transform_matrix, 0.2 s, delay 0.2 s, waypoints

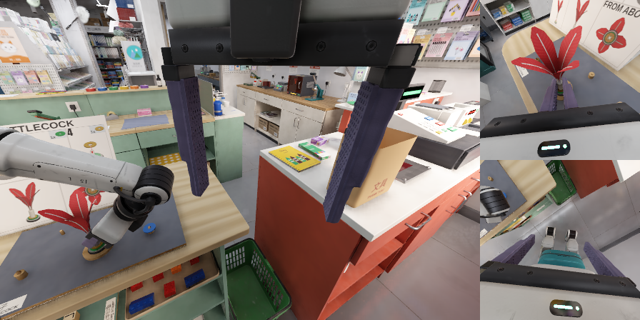R 302 42 310, 0 0 -100, 0 -100 0, 128. L 331 442 52, -17 74 -66, 97 22 0, 14. Base. Camera 157 24 432, 84 23 -50, 27 -96 0
right matrix: 1.000 0.000 0.000 0.302 0.000 -1.000 0.000 0.042 0.000 0.000 -1.000 0.310; gripper: 0.128
left matrix: -0.150 0.974 -0.167 0.331 0.639 0.225 0.736 0.442 0.755 0.004 -0.656 0.052; gripper: 0.014
base: 0.000 0.000 0.000

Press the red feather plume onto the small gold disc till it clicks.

right matrix: 1.000 0.000 0.000 0.302 0.000 -1.000 0.000 0.041 0.000 0.000 -1.000 0.310
left matrix: -0.149 0.975 -0.167 0.332 0.641 0.224 0.734 0.441 0.753 0.002 -0.658 0.048; gripper: 0.040
